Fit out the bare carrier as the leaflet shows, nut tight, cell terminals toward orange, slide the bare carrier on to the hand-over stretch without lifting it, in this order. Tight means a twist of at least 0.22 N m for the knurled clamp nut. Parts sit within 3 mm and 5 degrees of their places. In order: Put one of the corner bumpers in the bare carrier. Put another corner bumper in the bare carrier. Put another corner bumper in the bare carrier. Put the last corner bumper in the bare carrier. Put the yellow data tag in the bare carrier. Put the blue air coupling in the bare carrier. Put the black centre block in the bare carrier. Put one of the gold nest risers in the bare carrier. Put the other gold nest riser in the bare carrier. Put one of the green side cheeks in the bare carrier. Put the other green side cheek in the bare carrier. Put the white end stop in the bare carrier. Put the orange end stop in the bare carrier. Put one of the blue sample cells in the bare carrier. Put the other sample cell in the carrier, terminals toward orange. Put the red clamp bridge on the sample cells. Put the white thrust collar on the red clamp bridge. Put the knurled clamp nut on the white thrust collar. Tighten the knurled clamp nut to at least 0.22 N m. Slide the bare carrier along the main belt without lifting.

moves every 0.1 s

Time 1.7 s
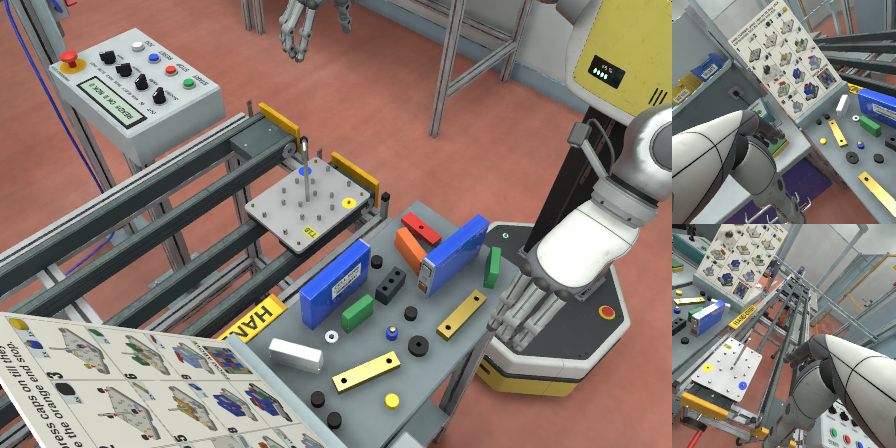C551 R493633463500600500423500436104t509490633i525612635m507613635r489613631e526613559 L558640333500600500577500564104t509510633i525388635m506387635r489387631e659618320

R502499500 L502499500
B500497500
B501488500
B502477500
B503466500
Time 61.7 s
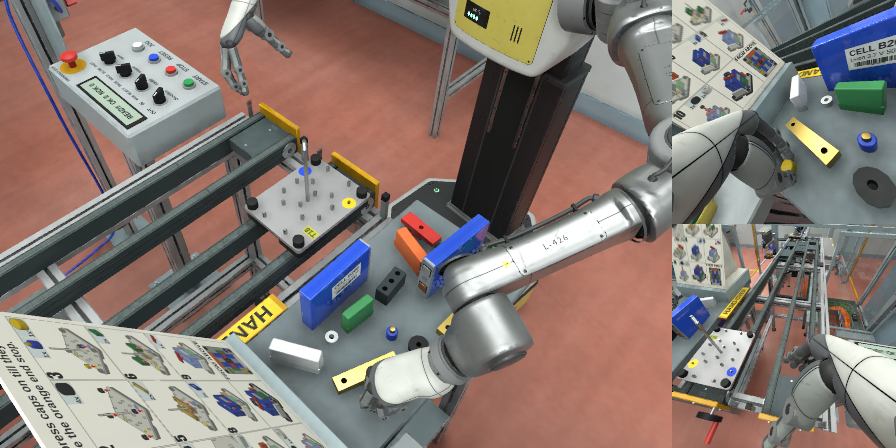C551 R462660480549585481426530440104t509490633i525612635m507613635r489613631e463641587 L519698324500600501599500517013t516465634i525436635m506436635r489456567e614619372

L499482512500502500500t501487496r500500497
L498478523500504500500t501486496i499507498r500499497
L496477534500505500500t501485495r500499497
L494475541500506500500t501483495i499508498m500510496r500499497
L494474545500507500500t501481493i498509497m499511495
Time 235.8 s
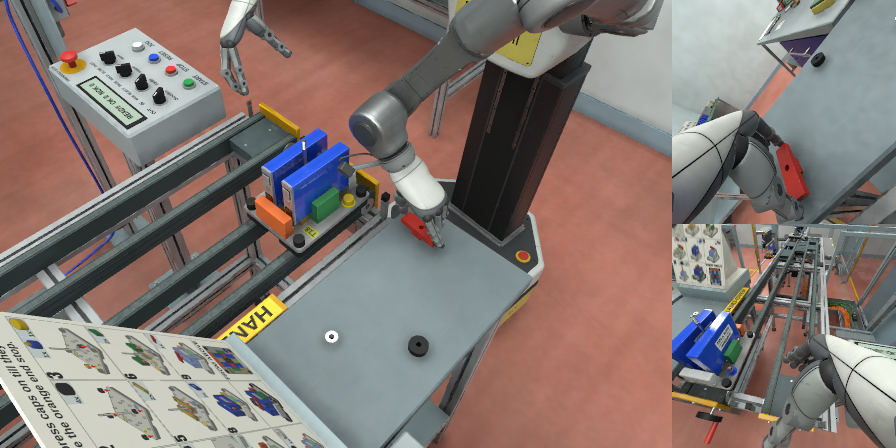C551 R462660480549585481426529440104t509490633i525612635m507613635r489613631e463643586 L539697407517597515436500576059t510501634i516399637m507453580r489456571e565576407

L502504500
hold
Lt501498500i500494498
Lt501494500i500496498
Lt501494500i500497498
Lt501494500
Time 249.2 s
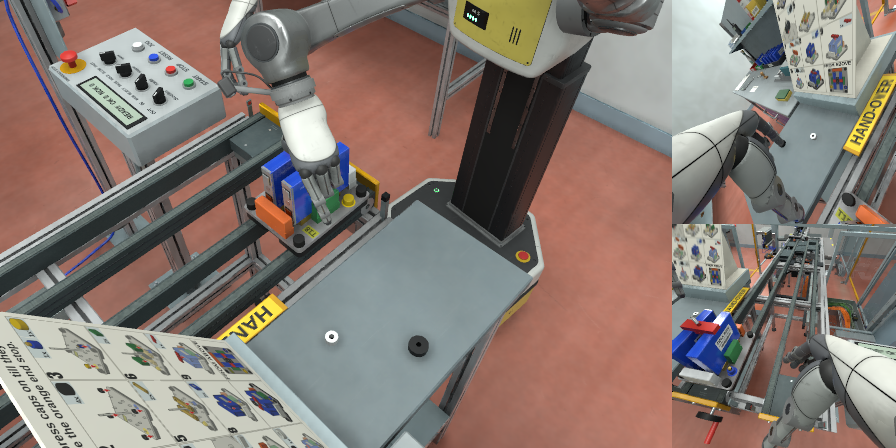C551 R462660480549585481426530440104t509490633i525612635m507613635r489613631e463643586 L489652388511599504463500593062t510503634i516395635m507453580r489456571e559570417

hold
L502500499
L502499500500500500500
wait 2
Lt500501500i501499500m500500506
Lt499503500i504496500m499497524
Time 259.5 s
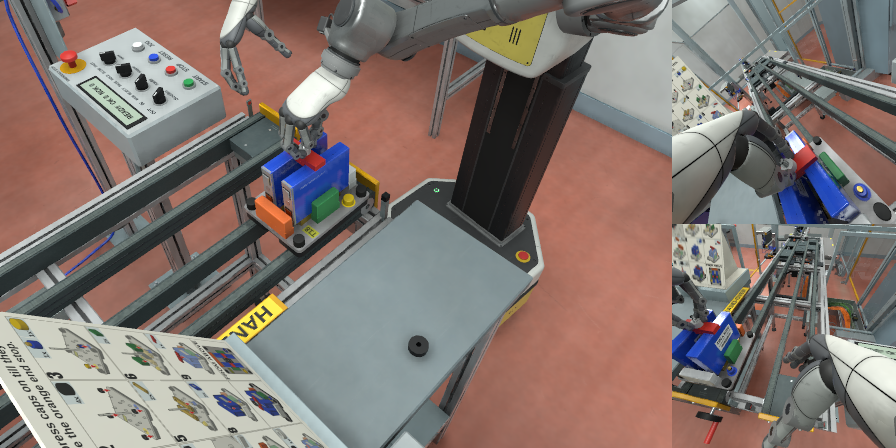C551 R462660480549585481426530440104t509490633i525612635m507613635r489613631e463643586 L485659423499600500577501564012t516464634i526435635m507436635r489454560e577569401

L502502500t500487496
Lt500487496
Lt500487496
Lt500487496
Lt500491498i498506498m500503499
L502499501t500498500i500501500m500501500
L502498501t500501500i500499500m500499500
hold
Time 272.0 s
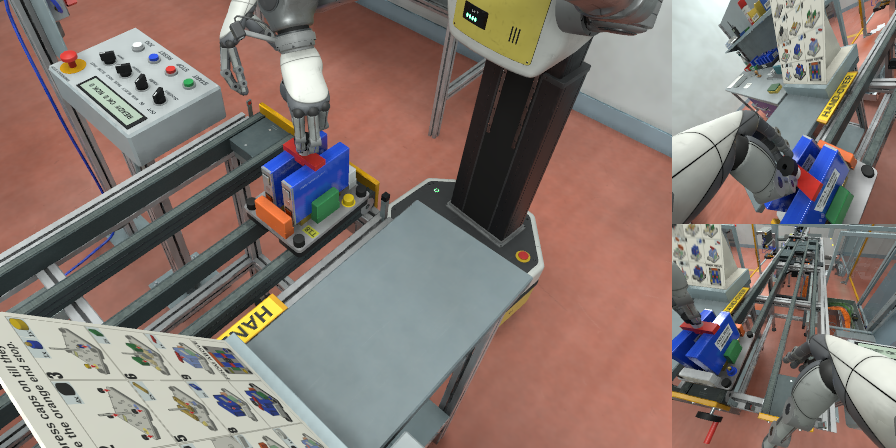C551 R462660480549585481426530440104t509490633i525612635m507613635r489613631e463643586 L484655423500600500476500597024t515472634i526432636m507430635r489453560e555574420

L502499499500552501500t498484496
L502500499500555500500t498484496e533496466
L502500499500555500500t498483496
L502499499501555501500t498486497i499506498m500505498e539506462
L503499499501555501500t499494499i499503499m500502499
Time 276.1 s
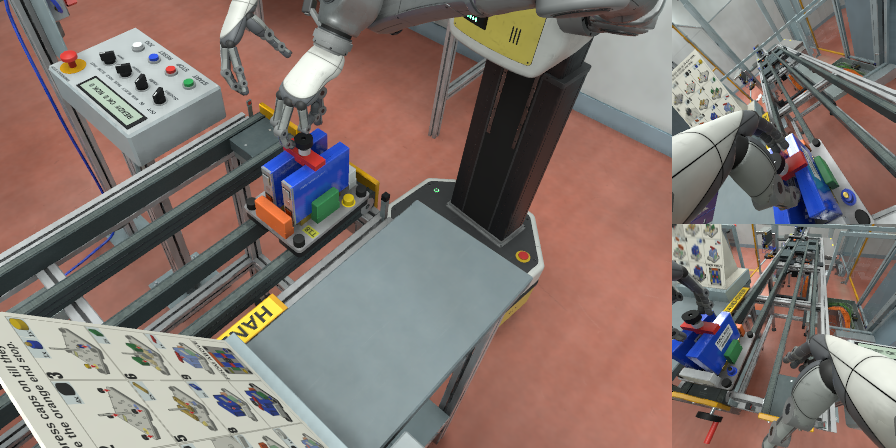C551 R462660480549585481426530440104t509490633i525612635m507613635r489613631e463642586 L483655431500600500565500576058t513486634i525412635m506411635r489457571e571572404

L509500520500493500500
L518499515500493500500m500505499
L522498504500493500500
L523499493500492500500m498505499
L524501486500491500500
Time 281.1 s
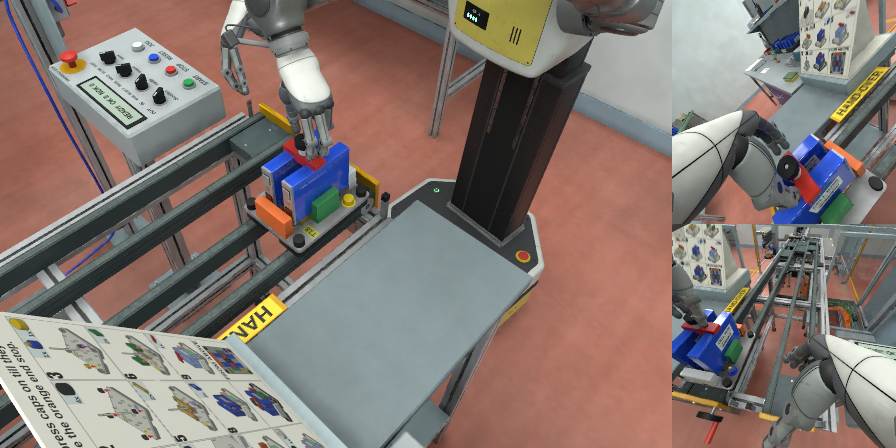C551 R462660480549585481426529440104t509490633i525612635m507613635r489613631e463643586 L484656423500600500448500586056t513486634i526413635m507413636r489457571e552574425

hold
hold
L498498506
L493498511
L486499505
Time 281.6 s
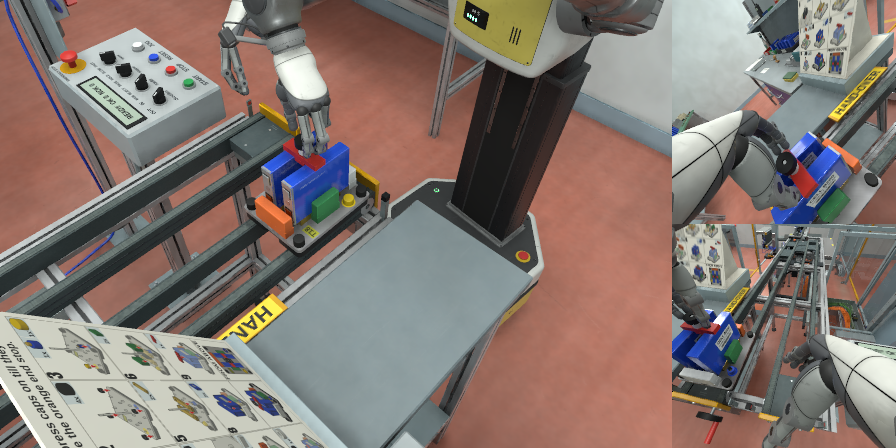C551 R462660480549585481426529440104t509490633i525612635m507613635r489613631e463643586 L482655425500600500448500586056t513486634i526413635m507413636r489457571e551574427

L481500496
L479500498500500500500
L481499508
L488499518m500503499
L498499524
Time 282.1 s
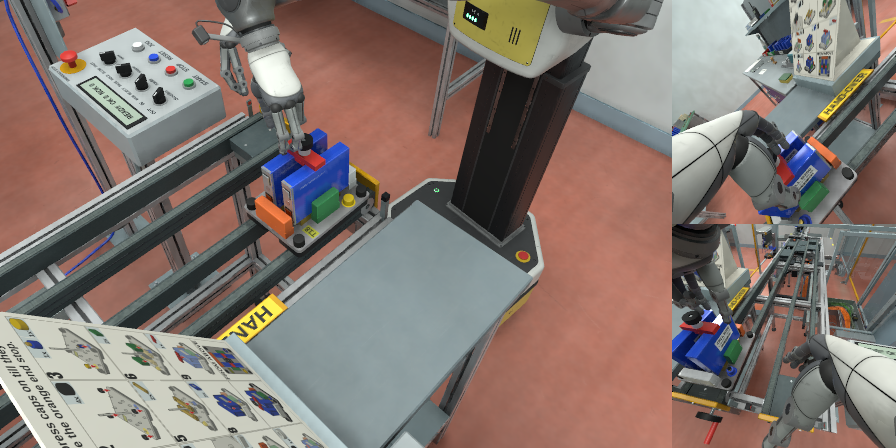C551 R462660480549585481426530440104t509490633i525612635m507613635r489613631e463643586 L472656428501600500448500586058t513486634i526413635m507411636r489457571e544581434

L510499522e499494508
L521499519m498504499e505487502
L528500515m498500500e508483501
L528501510m498495502e508482502
L526501500m498496501e510484497
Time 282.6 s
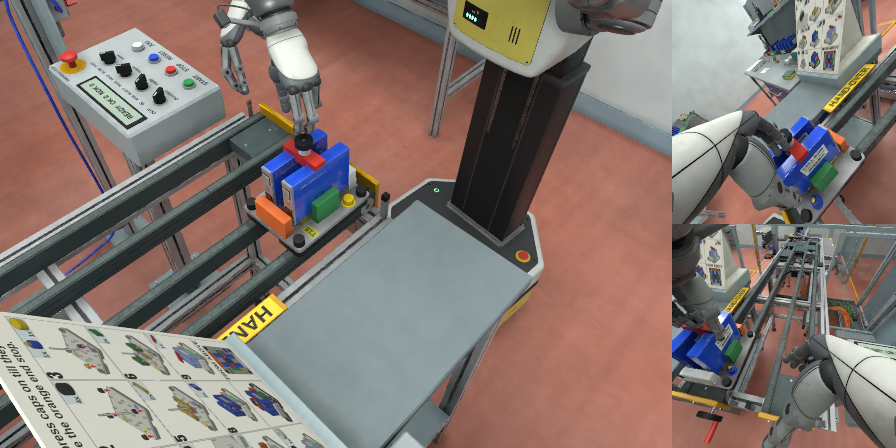C551 R462660480549585481426529440104t509490633i525612635m507613635r489613631e463643586 L480655437500600499449501586053t513486634i526417635m507415635r489457571e547572436

L524501490i500495500m499498501
L517501480i500493500
L507500475i501492501m501499500
L494500476i501492501
L486500481
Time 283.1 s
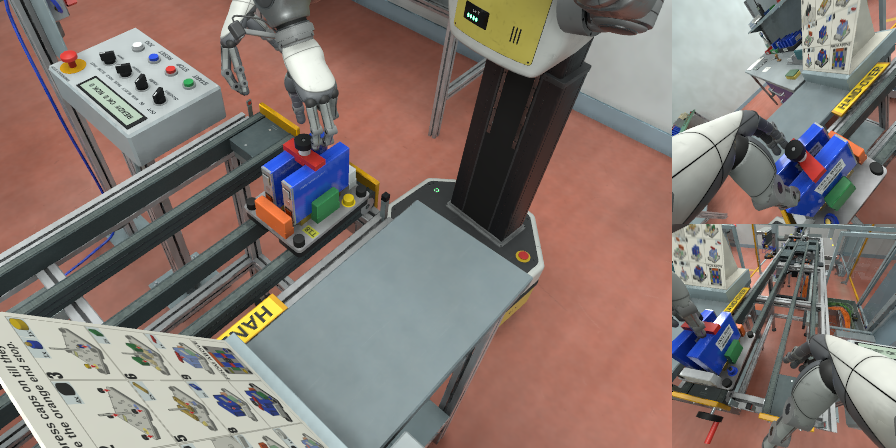C551 R462660480549585481426529440104t509490633i525612635m507613635r489613631e463643586 L485656428500600500448500586057t513485634i525411636m507413635r489457571e551570430

L493500485i501500500
L505500487i500503500
L508499491
hold
hold
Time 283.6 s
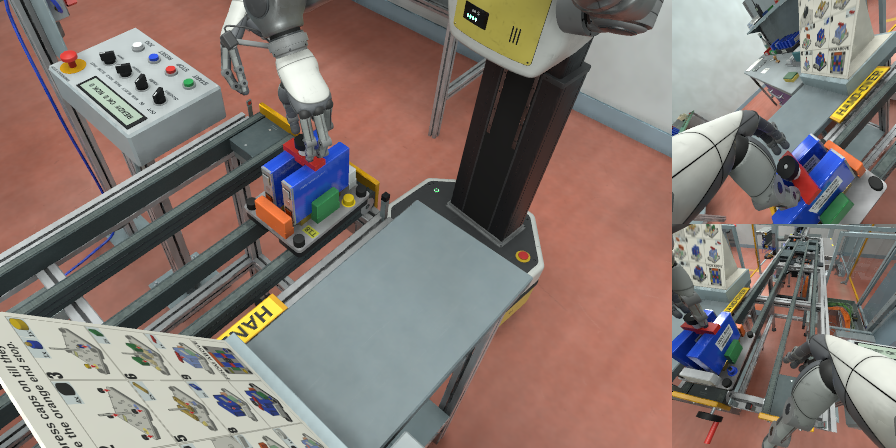C551 R462660480549585481426529440104t509490633i525612635m507613635r489613631e463643586 L484656423500600500448500586057t513486634i526412636m507413635r489457571e552572428

hold
hold
hold
L503499500500498500500t501497500i500503499m500503500
L503499500500495500500t501495500i500505499m500505500
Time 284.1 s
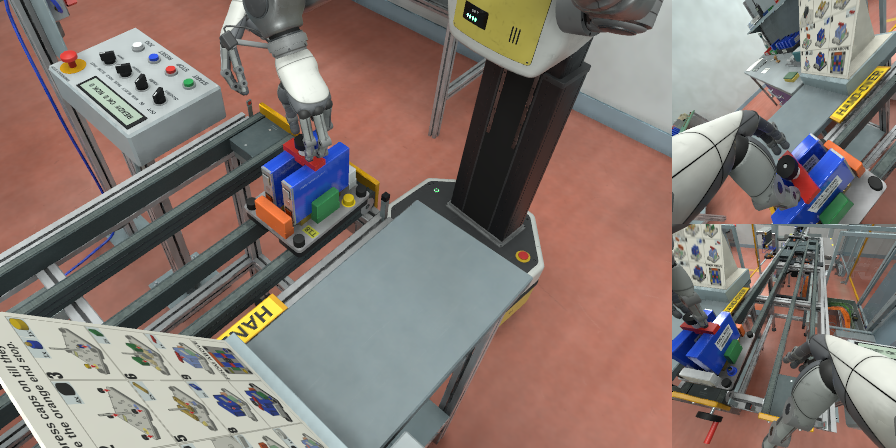C551 R462660480549585481426529440104t509490633i525612635m507613635r489613631e463643586 L484656423500600500447500585056t513485634i526413636m507413635r489457571e551572428

L502499500500489500500i500505500
L501499500500486500500t501496500i500505500m500505500
L501499500500490500500t501496500i500504500m500505500
Li500505500m500505500
Lt501497500i500504500m500505500
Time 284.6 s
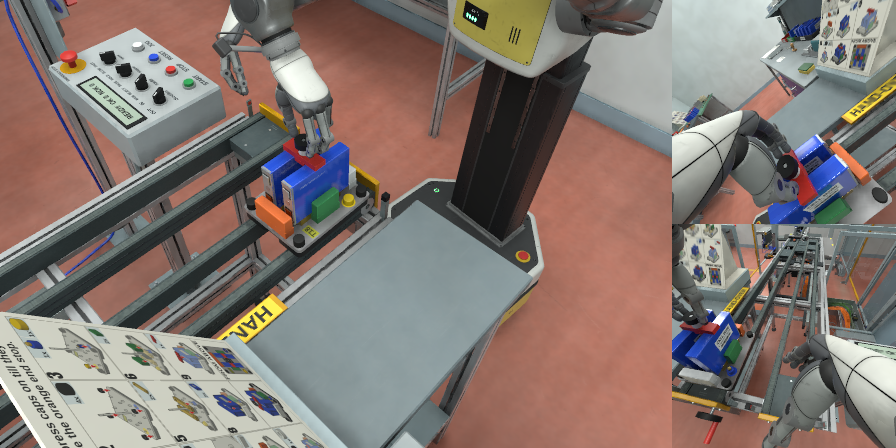C551 R462660480549585481426530440104t509490633i525612635m507613635r489613631e463643586 L484656423500600500434500575041t514478634i526421635m507421635r489457571e549574429

Lt501497500i500504500m500505500
Lt501496500i500505500m500505500
Lm500505500
Lt501496500i500504500m500505500
Lt501496500i500505500m500505500
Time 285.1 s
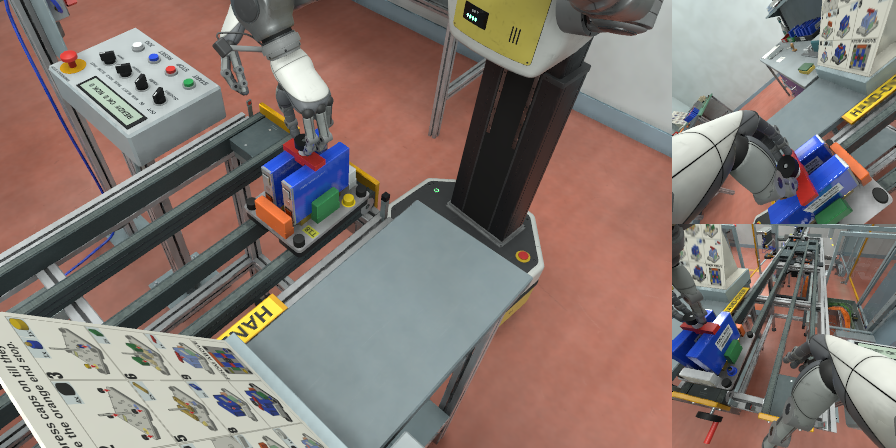C551 R462660480549585481426529440104t509490633i525612635m507613635r489613631e463643586 L484656423500600500434500576030t515474634i526427635m507428635r489457571e549574429

Lm500499500
L502500500500503501500t500501500i500505500m500499500
L501500500500521501500t500493499i499502499m500505498r500500499e507491495
L502499500500540500500t501486497i499505498m500509497r500500497
L503498500500549500500t501484496i499505498
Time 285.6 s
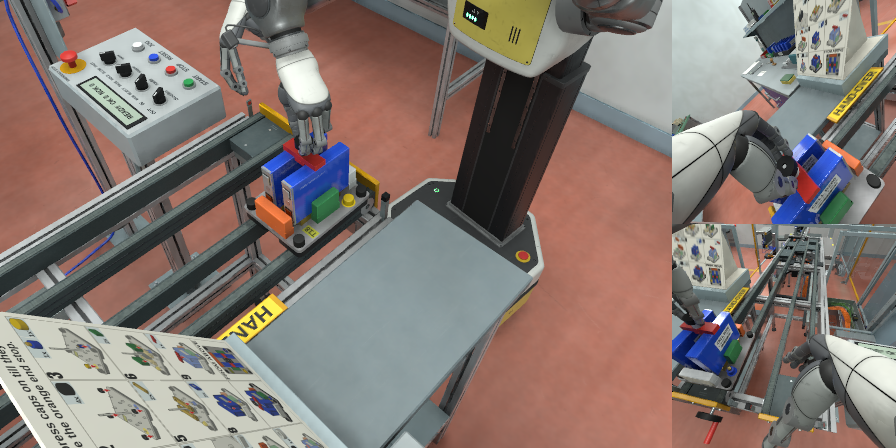C551 R462660480549585481426530440104t509490633i525612635m507613635r489613631e463642586 L484656423500600500460500591026t515472634i525431635m507429635r489456570e553570426

L503498500500551500500t501483495i499507498m499508497r500500497
L503498500500552500500t501481495i499507498m499509497r500500497e531490470
L503498499501552501500t501481495i499508498m499510497r500500497
L503498499501551501500t501481495r500500497e535501462
L503498499501551500500t501481495m500510496r500499497
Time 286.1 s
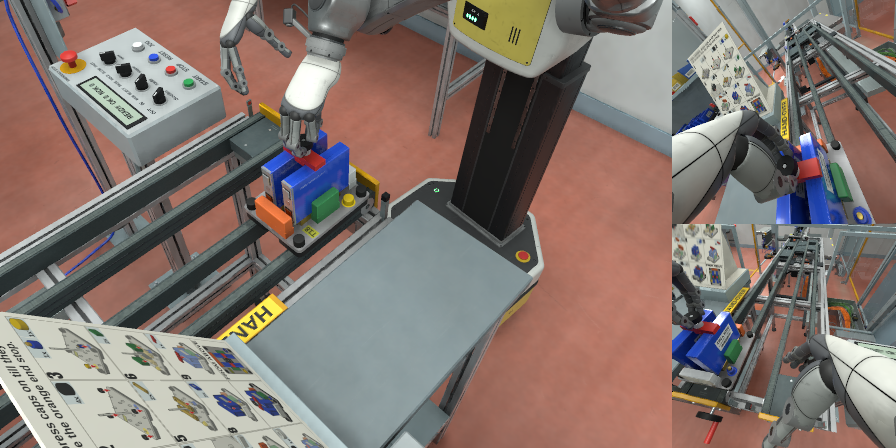C551 R462660480549585481426529440104t509490633i525612635m507613635r489613631e463643586 L484656423500600500551500586025t515472634i526431635m507430636r489456565e570565410

L503499499501552500500t501481495r500499497e535510463
L503499499501552501500t501481495r500499497
L503499499501551501500t501481495e529511474
L503499498501550501500t501481495r500499498e520501488
L503499498501543500500t501482495
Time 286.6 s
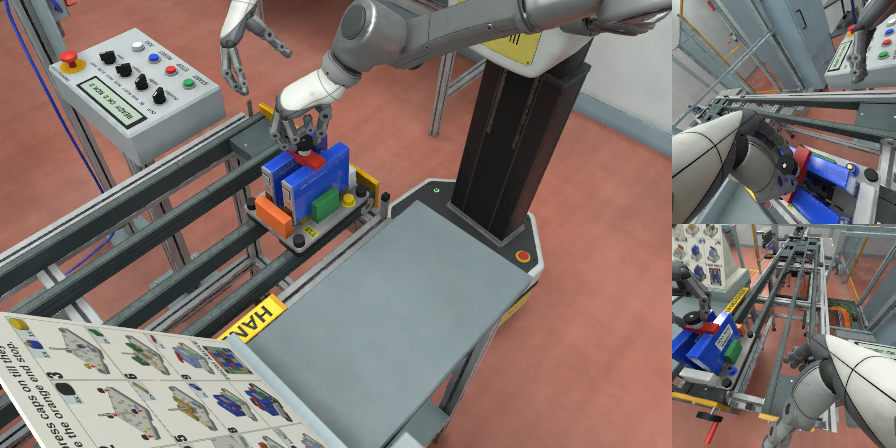C551 R462660480549585481426529440104t509490633i525612635m507613635r489613631e463643586 L484656423501600499600499509024t515471634i526431635m507429636r489455561e585568396

L502499498501534501500t501482495m499511496r500498499
L501499498500529501500t501483495e500515490
L501499498500531501500t501482495e503547471
L501499498500536500500t501481494e501571464
L501498498501539499500t501481494
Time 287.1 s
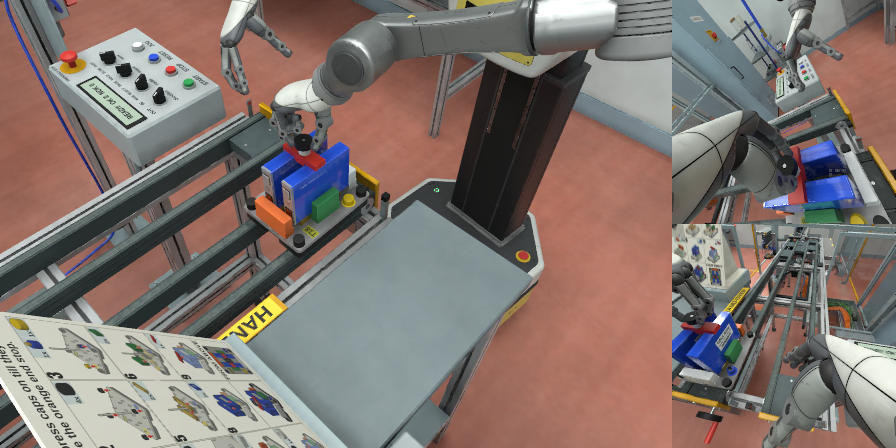C551 R462660480549585481426529440104t509490633i525612635m507613635r489613631e463643586 L484656423500600499586500449024t515471634i526431635m507430635r489453560e587582387

L501498498501544499500t501481494m500510496
L501498499501549500500t501482495
L501498499501551500500t501482495
L500498499500552499500t501482495e451526527
L500498499500552499500t501482495
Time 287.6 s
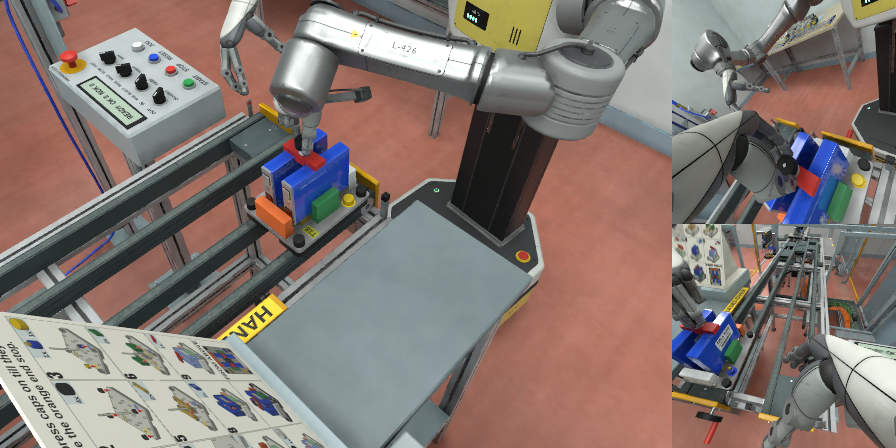C551 R462660480549585481426529440104t509490633i525612635m507613635r489613631e463643586 L484656423499600500514500401025t515470634i526430635m507429636r489453560e571604390

L501498500500549499500t500483495i498509497e449506541
L501498500500532499500t500483495
L501498501499513499500t500483495
Lt500483495
L501498500500501500500t500483495
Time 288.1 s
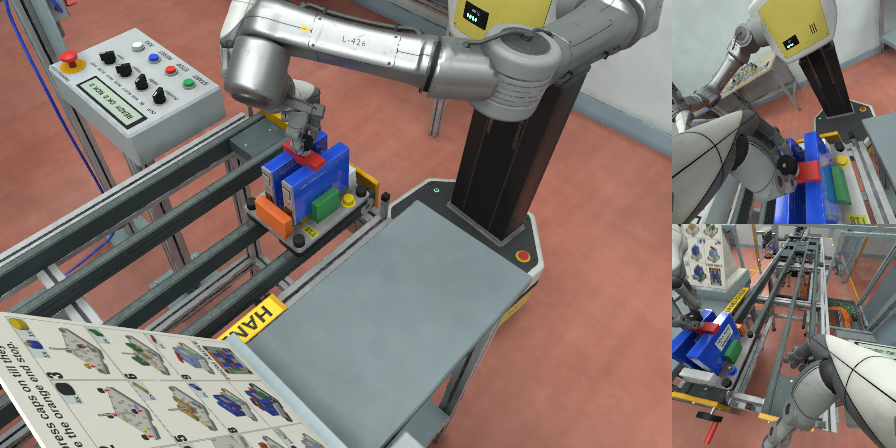C551 R462660480549585481426529440104t509490633i525612635m507613635r489613631e463643586 L484656423500600500467500406025t515471634i525430635m507429636r489453560e559605401

Lt500483495
Lt500483495
L502499500500500500500t500483495
Lt500483495
Lt500483495
Lt500483495
L502499500500500500500t500483495
Lt500483495
Lt500483495
Lt500483495
Lt500483495
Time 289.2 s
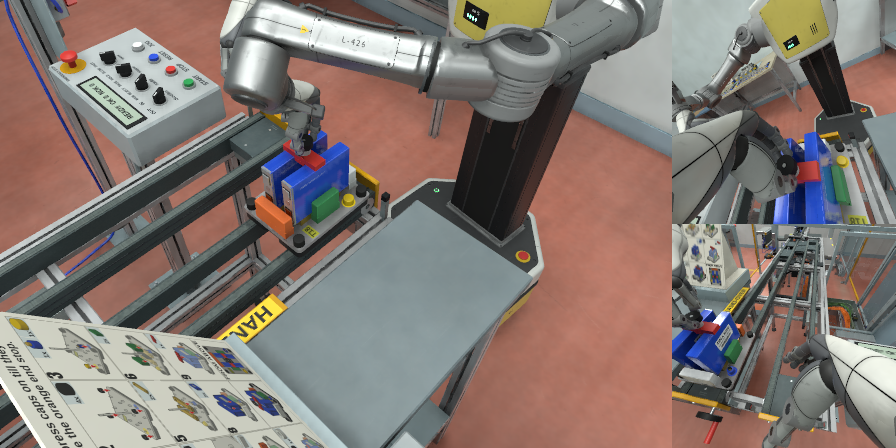C551 R462660480549585481426529440104t509490633i525612635m507613635r489613631e463643586 L484656423501600500468501405025t515471634i525430635m507429635r489453560e558606401

L502499500500499500500t500491498i499504499m500506498
L501498501500498501500t500501500i500501500m500501500
L501498501499498501500i500499500m500499500
L501498500
Lt500500499i500499500m500499500
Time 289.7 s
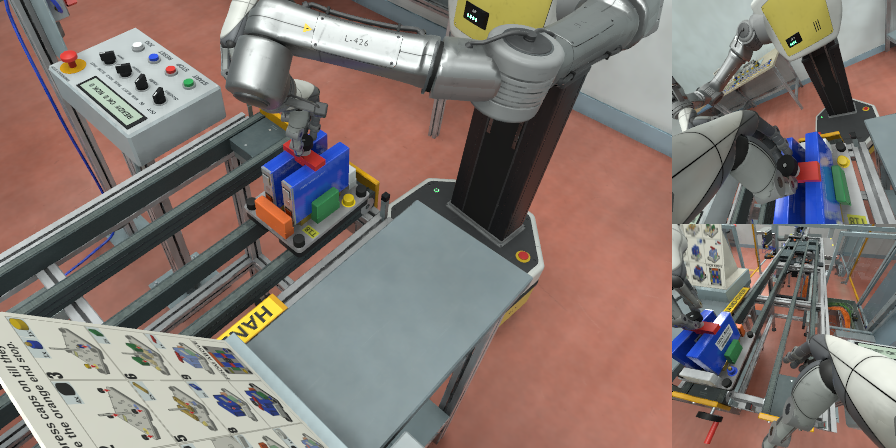C551 R462660480549585481426529440104t509490633i525612635m507613635r489613631e463643586 L484656423500600500470500405029t515473634i526428635m507427636r489453560e559605400

Lt500501500i500499500m500499500
Lt499505500i500495500m500495500
Lt499508500i500490499m500491499r500502505
hold
Lt499503500i500495500r500501506
